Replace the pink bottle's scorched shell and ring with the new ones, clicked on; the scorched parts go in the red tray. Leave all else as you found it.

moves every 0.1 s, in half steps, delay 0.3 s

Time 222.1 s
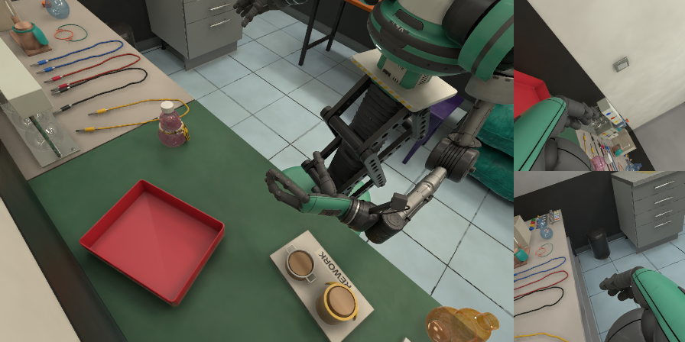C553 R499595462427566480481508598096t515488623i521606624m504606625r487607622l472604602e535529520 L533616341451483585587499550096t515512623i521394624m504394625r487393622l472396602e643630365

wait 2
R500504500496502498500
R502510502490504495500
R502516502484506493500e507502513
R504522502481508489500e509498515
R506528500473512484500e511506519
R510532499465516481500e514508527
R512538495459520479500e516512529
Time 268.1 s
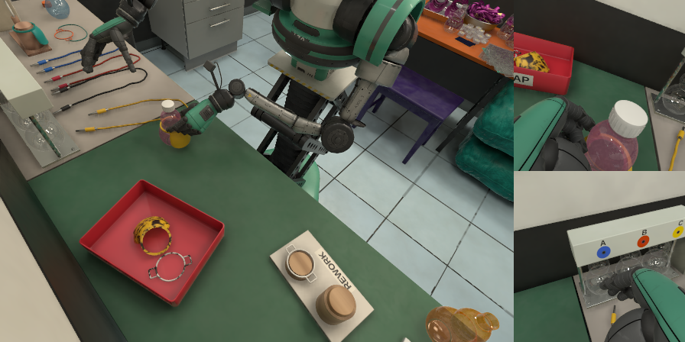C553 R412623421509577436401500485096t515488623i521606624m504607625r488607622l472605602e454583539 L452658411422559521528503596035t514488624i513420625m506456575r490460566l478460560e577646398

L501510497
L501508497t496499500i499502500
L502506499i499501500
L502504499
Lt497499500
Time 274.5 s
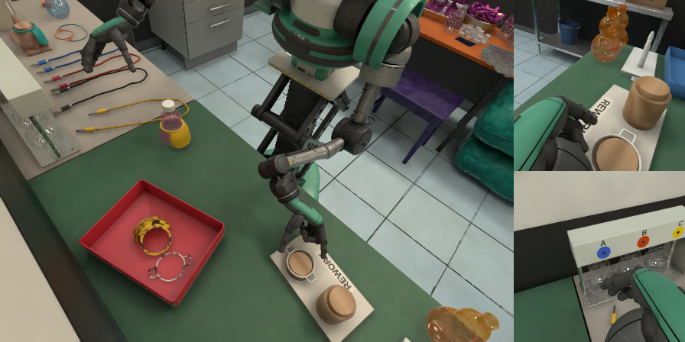C553 R412623421509577436401500485096t515488623i521606624m504607625r488607622l472605602e454583539 L546667314493572431401501511063t515506624i515401625m506456575r490460566l478460560e590649401

L499502498
hold
hold
Lt500496500i500503500
Lt500491500i500509500
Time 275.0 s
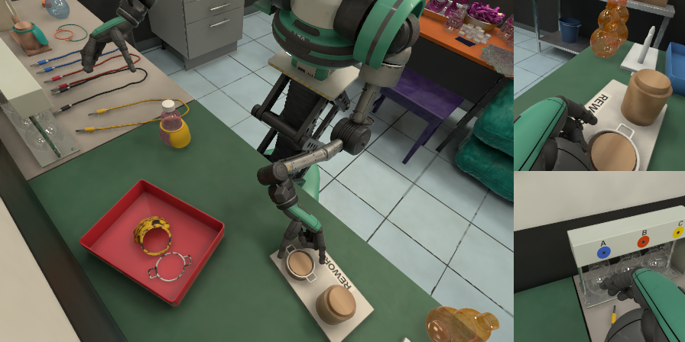C553 R412623421509577436401500485096t515488623i521606624m504607625r488607622l472605602e454583539 L546671312493572431401500511063t515506624i515401625m506456575r490460566l478460560e589649400

Lt500488500i500512500
Lt499488500i500511500
Lt499497500i500501500
Lt500495500i500504500m500500498r500500499l501500499
Lt501493500i501507500m500500497r500500497l501500497
Lm500500497
Lt501492500i501508500m500500497r500500497l500500497
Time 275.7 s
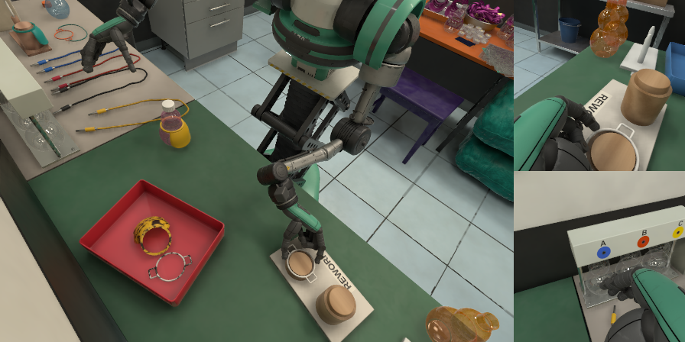C553 R412623421509577436401500485096t515488623i521606624m504607625r488607622l472605602e454583539 L546671312492572431401500511045t515494624i515412625m506456575r490460566l478460560e589649400

Li500508500m500500497r500500497
Lm500500497l500500498
Lm500500497r500500497l500499498
hold
Lt500492500m500500497r500499498l500499498
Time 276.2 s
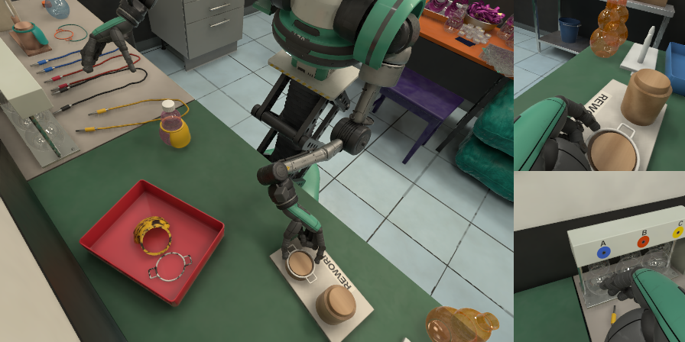C553 R412623421509577436401500485096t515488623i521606624m504607625r488607622l472605602e454583539 L546671312492572431401500511044t515493624i515413625m506456570r490460562l479460556e589649400

L502498499
L502492499
L500486500m500499499r500499499l500500499
L500478500
L500472500e503496489
L501460502
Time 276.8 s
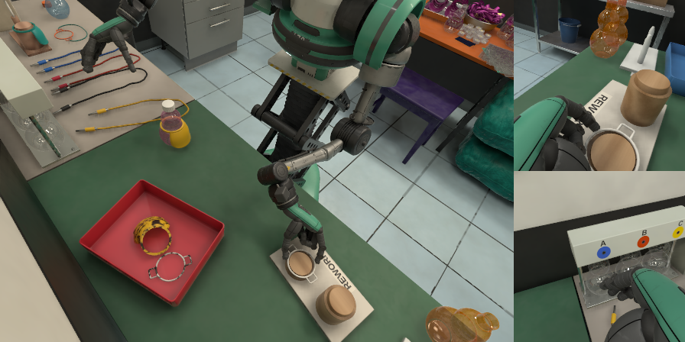C553 R412623421509577436401500485096t515488623i521606624m504607625r488607622l472605602e454583539 L546670312492572431401500511044t515493624i515413625m506456565r490459558l478459553e589649400

L501454502
L500462500
L500474500
hold
hold
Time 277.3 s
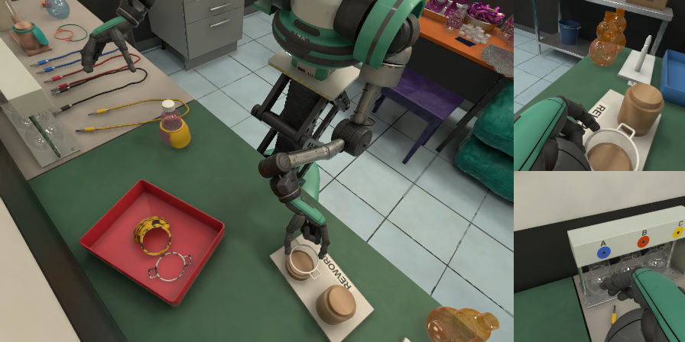C553 R412622421509577436401500485096t515488623i521606624m504607625r488607622l472605602e454583539 L546661312492572431401500511044t515493624i515413625m506455564r490458558l478459552e589648398

L502500499
hold
hold
hold
L490496512500504500500
L481492524500510500500
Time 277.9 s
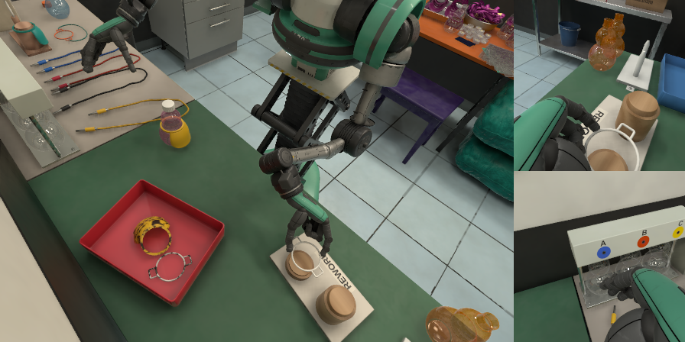C553 R412623421509577436401500485096t515488623i521606624m504607625r488607622l472605602e454583539 L546658312492572431401500511044t515493624i515413625m506455564r490458558l478459552e589648397

L474490536499516498500
L467488545499520498500
L458484556500528500500e517508518
L448480568500534500500e517508518
L443478576502536499500e513508520
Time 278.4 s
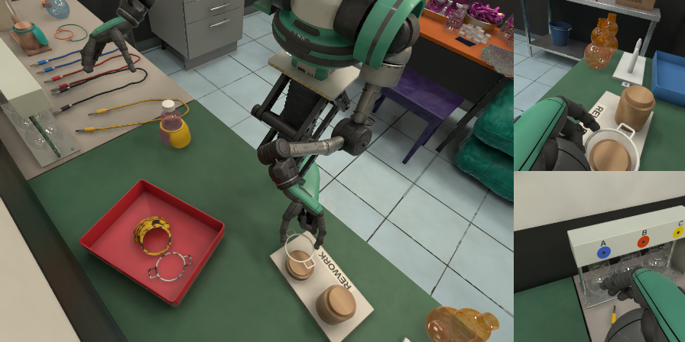C553 R412623421509577436401500485096t515488623i521606624m504607625r488607622l472605602e454583539 L542656318487572432402501519044t515493624i515413625m506455564r490458558l478459552e590649399

L439478578502536499500e508506519
L437478578500536500500e505504518
L437478578500538500500e503504514
L439478578500538500500e499504512
L439478578500538500500e495504512
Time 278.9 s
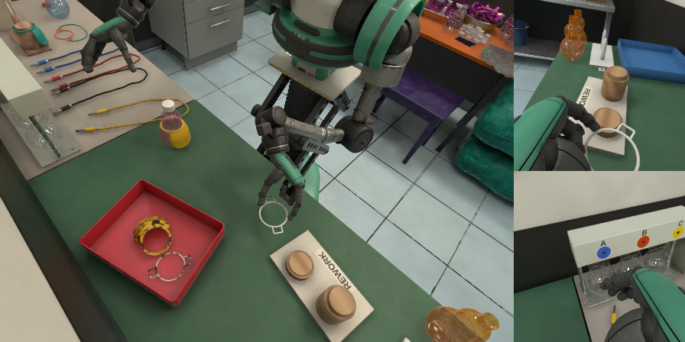C553 R412622421509577436401500485096t515488623i521606624m504607625r488607622l472605602e454583539 L526651337467572439413501549044t515493624i515413625m506455564r490458558l478459552e593651405

L439478578502538499500e491502509
L439478578502538499500e486500507
L439478578500538500500e483500507
L438478576500538500500e480500506
L438476576500538500500e475498504
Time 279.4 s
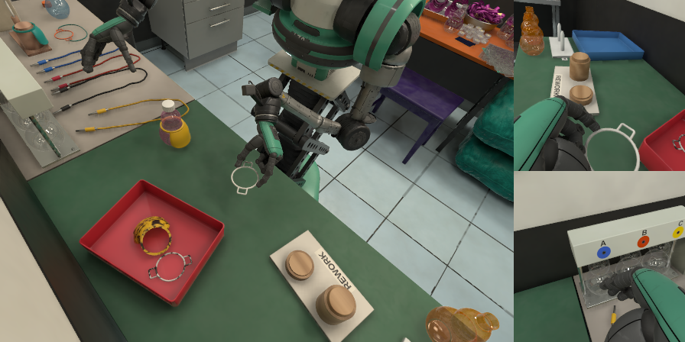C553 R412622421509577436401500485096t515488623i521606624m504607625r488607622l472605602e454583539 L509645359449573455435501576044t515493624i515413625m506455564r490458558l478459552e592652408

L438476576500536500500e472496506
L438478576502536499500e469496505
L437478577502538499500e467494506
L437478577500538500500e465494507
L436476575500538500500e463492506
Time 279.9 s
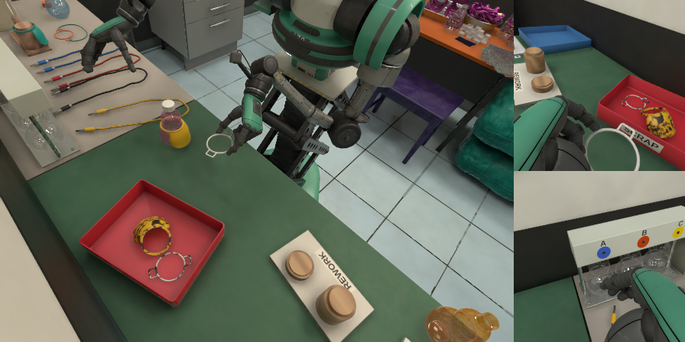C553 R412622421509577436401500485096t515488623i521606624m504607625r488607622l472605602e454583539 L492639380437573474464501593044t515493624i515413625m506455564r490458558l478459552e586651410

L436478575502538499500e460486489
L435480570503538501500e458480472
L433488558501536502500e458474459
L430498544500532500500e459470449
L434504528502528499500e464468453
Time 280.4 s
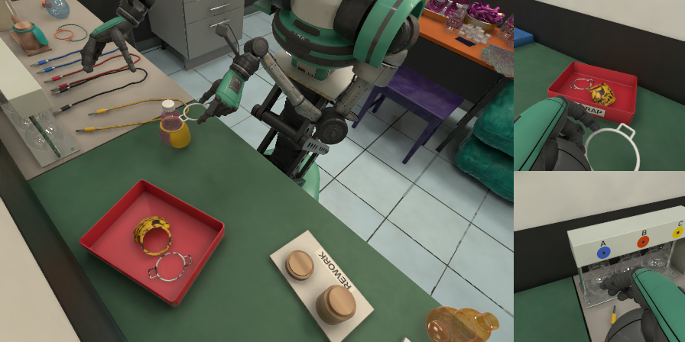C553 R412622422509576436401500485096t515488623i521606624m504607625r488607622l472605602e454583539 L474633402432573498498501600044t515493624i515413625m506455564r490458558l478459552e575649410

L440510516502524499500e475476470
L456508510501518502500e483484482
L473506505501512502500e489488483
L488502499e496492488
L496500497
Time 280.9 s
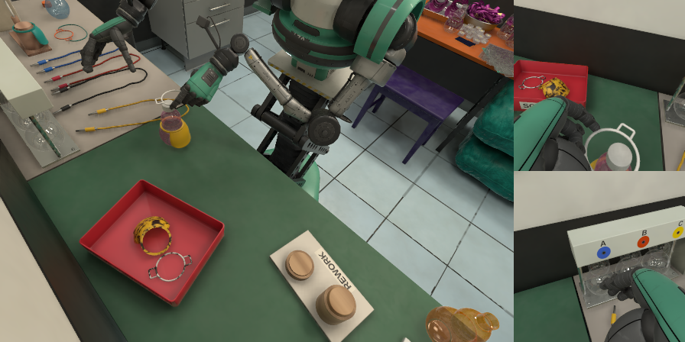C553 R412622421509577436401500485096t515488623i521606624m504607625r488607622l472605602e454583539 L457633411434574515524501597044t515493624i515413625m506455564r490458558l478459552e565641400

hold
hold
L498510496
L494522494
L494540494
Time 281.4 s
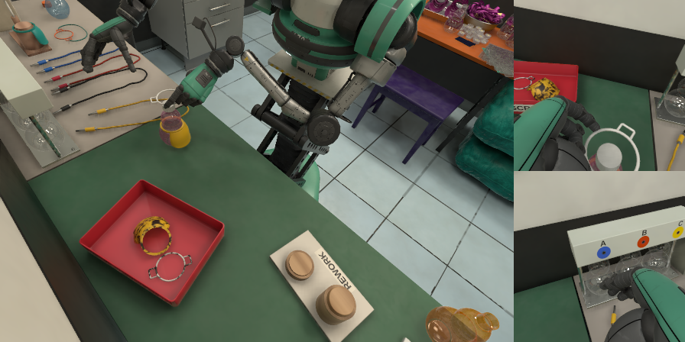C553 R412623422509577436401500485096t515488623i521606624m504607625r488607622l472605602e454583539 L455634412434573518527500596044t515493624i515413625m506455564r490458558l478459552e563640398

L494554494
L498558496
L500550500e519508497
L500546500
L499542498
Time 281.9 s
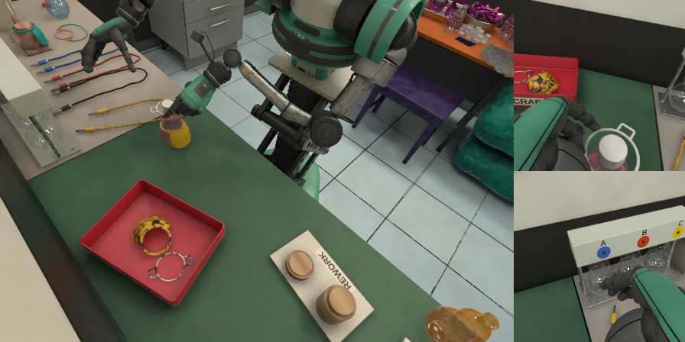C553 R412623421509577436401500485096t515488623i521606624m504607625r488607622l472605602e454583539 L453644411434573518527500596044t515493624i515413625m506455564r490458558l478459552e566641399

L501536502
L501530502
L502524499
L502518499
hold
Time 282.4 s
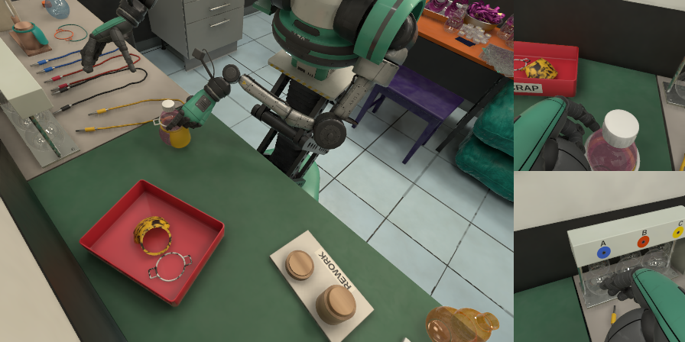C553 R412623421509577436401500485096t515488623i521606624m504607625r488607622l472605602e454583539 L453655411434573518527501596044t515493624i515413625m506455564r490458558l478459552e570643399

L500502500
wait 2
Lt500496500i500504500
Lt501500500i500501500
Lt500501500i500499500
Lt500502500i500498500
Lt500502500i500498500
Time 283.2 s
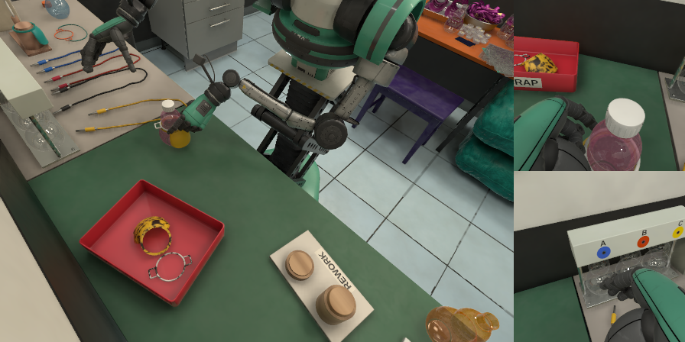C553 R412623422509577436401500485096t515488623i521606624m504607625r488607622l472605602e454583539 L454658411434573518527500596045t515494624i515413625m506455564r490458558l478459552e571644400

Lt500503500i500497500
Lt500504500i501496500m500501504r500500502l500501502
Lm500500506r500500504l500501504
Li500498500m500500506r500501503l500501503
Lm500501505
